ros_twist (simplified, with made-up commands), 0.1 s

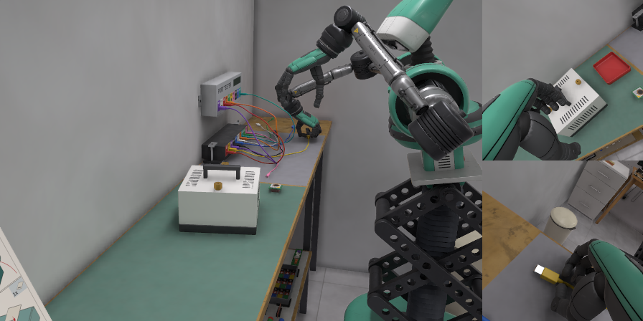R 443 -458 4, 4 -21 -98, -99 -16 -1, 4, tips 18 33 106, 18 62 108, 6 43 74, -10 40 66, -21 39 59. L 373 331 308, 0 0 -100, -100 0 0, 61, tips 15 -9 125, 21 -85 126, 4 -85 125, -12 -86 122, -27 -87 110. Base. Camera 210 1541 538, 24 -92 -30, -97 -26 1

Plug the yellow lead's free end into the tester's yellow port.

right_twist: {linear: {x: -0.005, y: 0.001, z: -0.030}, angular: {x: 0.00, y: 0.00, z: 0.00}}
right_gripper: {position: 0.005}
right_thumb: {thumb_x: 0.000, thumb_y: 0.000, thumb_z: 0.000}
right_index: {index_x: 0.000, index_y: 0.000, index_z: 0.000}
right_middle: {middle_x: 0.000, middle_y: 0.000, middle_z: 0.000}
right_ring: {ring_x: 0.000, ring_y: 0.000, ring_z: 0.000}
right_little: {little_x: 0.000, little_y: 0.000, little_z: 0.000}
left_twist: {linear: {x: 0.000, y: 0.000, z: 0.000}, angular: {x: 0.00, y: 0.00, z: 0.00}}
left_gripper: {position: 0.061}
left_thumb: {thumb_x: 0.000, thumb_y: 0.000, thumb_z: 0.000}
left_index: {index_x: 0.000, index_y: 0.000, index_z: 0.000}
left_middle: {middle_x: 0.000, middle_y: 0.000, middle_z: 0.000}
left_ring: {ring_x: 0.000, ring_y: 0.000, ring_z: 0.000}
left_little: {little_x: 0.000, little_y: 0.000, little_z: 0.000}
cmd_vel: {linear: {x: 0.000, y: 0.000}, angular: {z: 0.00}}
